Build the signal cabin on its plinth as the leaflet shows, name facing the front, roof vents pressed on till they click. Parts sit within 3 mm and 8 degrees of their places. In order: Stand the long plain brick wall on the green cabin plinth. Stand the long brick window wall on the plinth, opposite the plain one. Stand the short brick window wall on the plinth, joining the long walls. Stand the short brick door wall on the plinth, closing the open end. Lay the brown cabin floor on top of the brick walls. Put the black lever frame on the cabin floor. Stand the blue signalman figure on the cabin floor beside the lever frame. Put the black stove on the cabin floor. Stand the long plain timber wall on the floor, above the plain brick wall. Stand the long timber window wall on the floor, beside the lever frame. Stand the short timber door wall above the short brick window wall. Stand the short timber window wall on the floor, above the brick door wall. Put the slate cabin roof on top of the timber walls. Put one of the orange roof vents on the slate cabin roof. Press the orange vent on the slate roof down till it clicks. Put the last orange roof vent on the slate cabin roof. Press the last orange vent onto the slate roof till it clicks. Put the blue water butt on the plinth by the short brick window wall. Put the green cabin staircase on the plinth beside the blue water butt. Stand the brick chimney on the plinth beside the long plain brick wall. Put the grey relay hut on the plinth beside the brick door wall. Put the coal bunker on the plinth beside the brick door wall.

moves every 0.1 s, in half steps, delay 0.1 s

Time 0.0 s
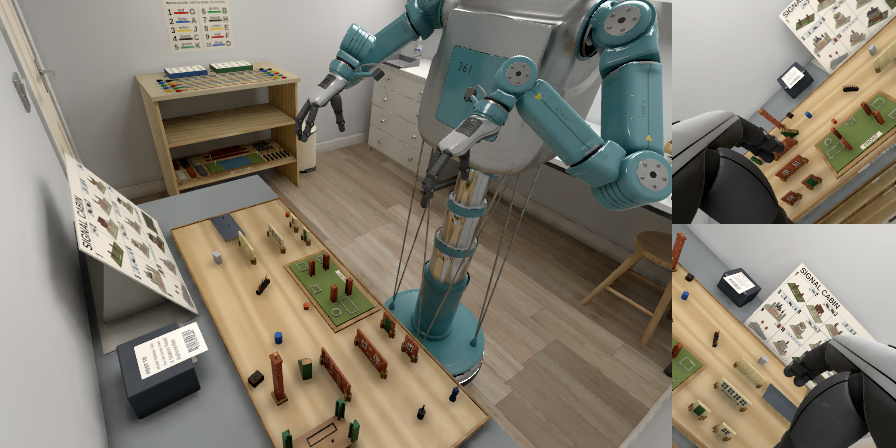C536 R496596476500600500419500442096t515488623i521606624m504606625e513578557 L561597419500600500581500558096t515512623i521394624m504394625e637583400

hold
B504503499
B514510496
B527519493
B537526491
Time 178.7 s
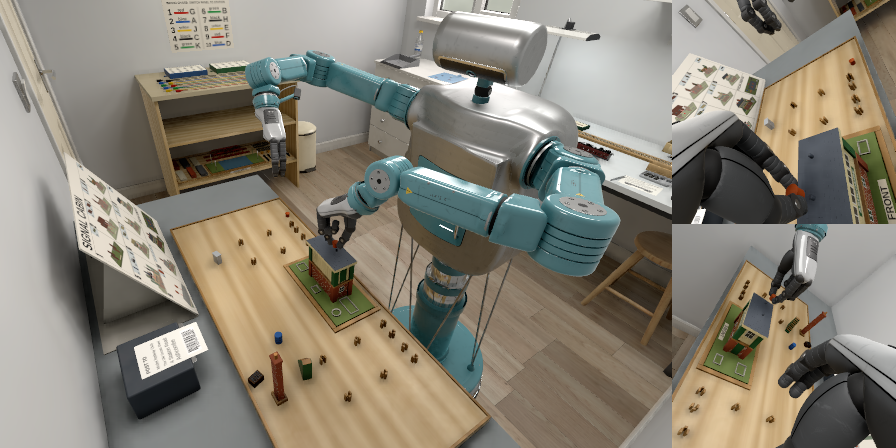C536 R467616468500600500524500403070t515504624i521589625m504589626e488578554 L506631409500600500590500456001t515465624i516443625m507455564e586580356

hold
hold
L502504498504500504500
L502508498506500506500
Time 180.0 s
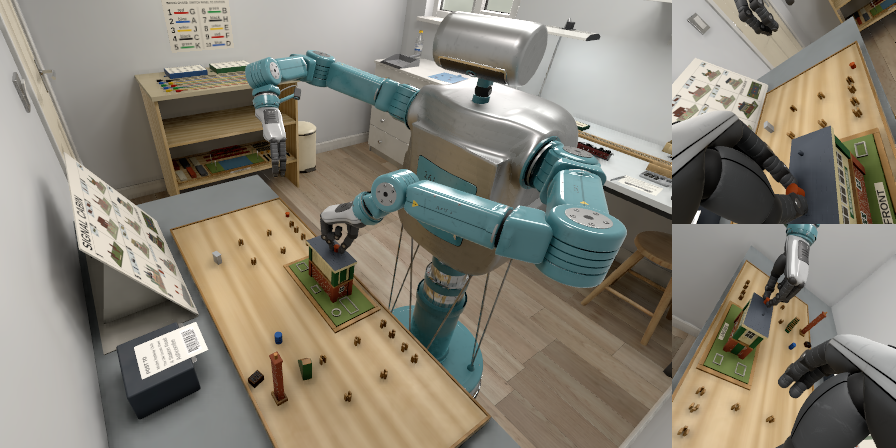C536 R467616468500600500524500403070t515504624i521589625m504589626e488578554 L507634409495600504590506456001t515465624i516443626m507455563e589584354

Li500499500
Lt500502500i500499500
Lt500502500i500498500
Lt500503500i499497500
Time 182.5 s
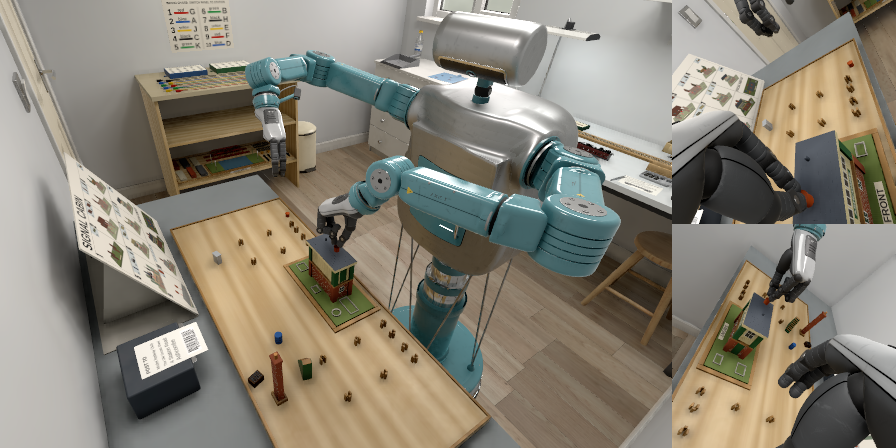C536 R467616468500600500524500403070t515504624i521589625m504589626e488578554 L506631409500600501590500456000t515461625i517448626m506457574e586581355

L500520498t500496498i500505498m500500499
L500522498t501491497i501510497m500500497
L500522498t501489496i502512496
L502516498m500500497
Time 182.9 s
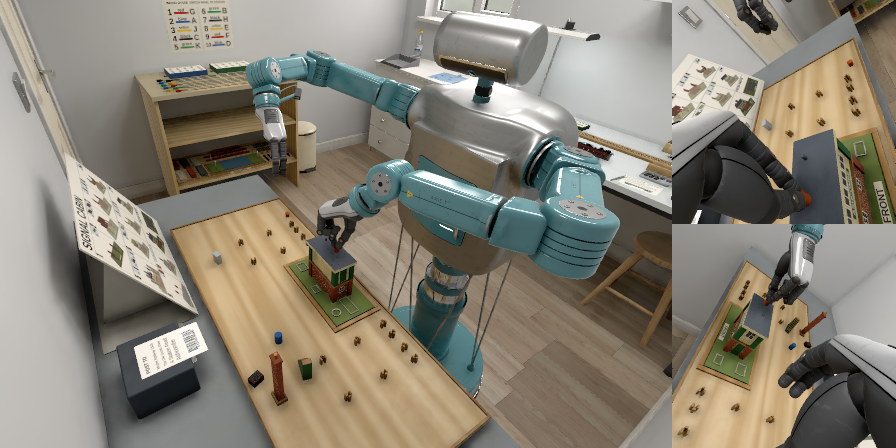C536 R468616468500600500524500403070t515504624i521589625m504589626e489578554 L506632410499600501590501456000t515461624i517449625m506457572e586582355

L502508498m500500497
L502502498m500500497
L500494498
L500492498t501489497i501509497m500500497
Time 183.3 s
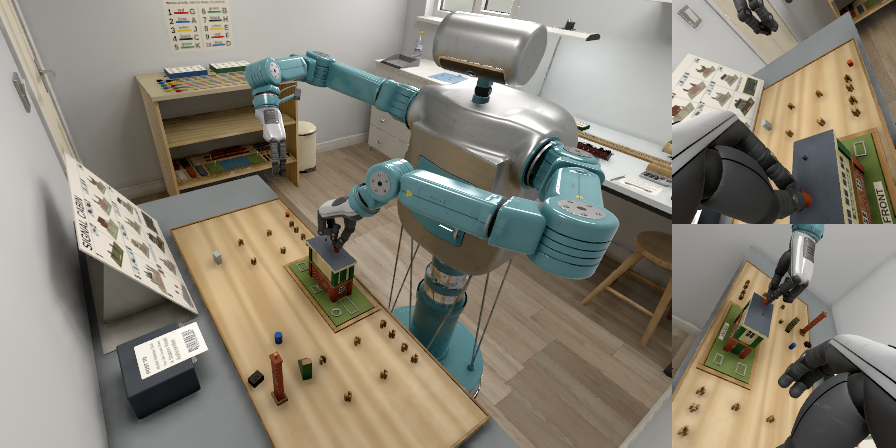C536 R467616468500600500524500403070t515504624i521589625m504589626e488578554 L506632410500600501590500456000t515460624i517450625m506456569e586581355

Lt501492498i501506498m500500497
L500498500t501493498i501504498m500499498
Lt501494498i501503499m500500501
Lt501494499i500503499m500500503
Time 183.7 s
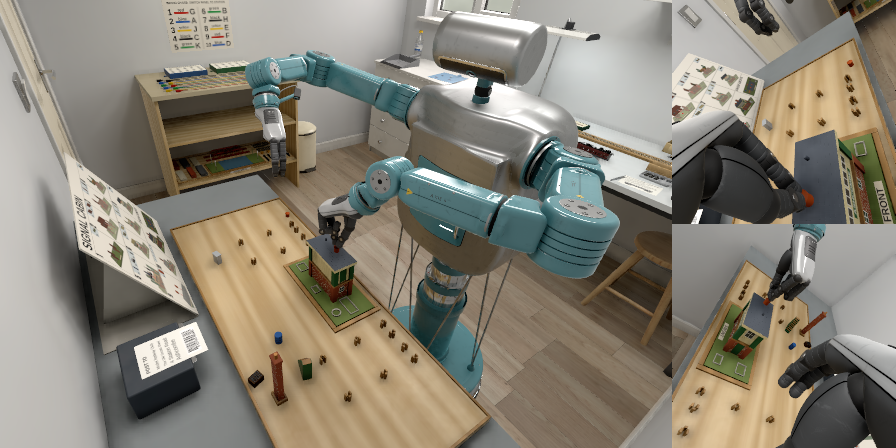C536 R467616468500600500524500403070t515504624i521589625m504589626e489578554 L506631409500600501590500456000t515461625i518451625m506456566e586581355

Lt501494499i500501500m500500504
Lt501494499m500500504
Lt501491497i501505498
Lt500495498i500504498m500500499
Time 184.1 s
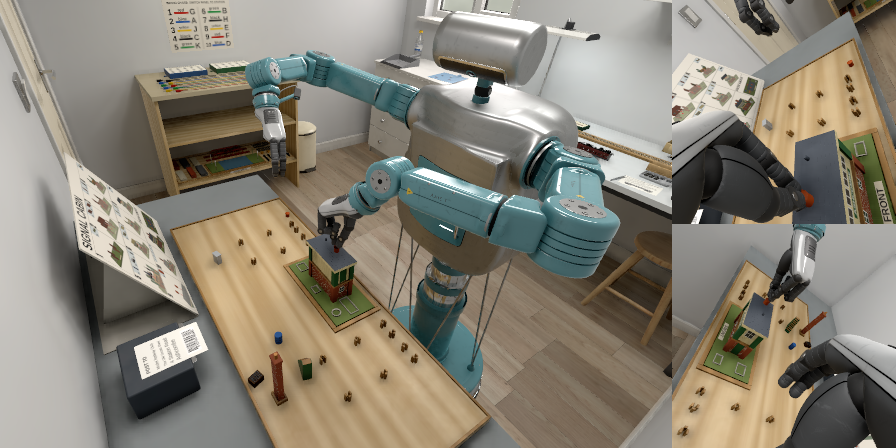C536 R467616468500600500524500403070t515504624i521589625m504589626e488578554 L506631409500600501590500456000t515459625i517448626m506456571e586581355

Lt500495498i500505498
hold
Lt501499499i501501500m500500501
Lt501506500i500494501m500500503
Lt501511500i499489500m500500505
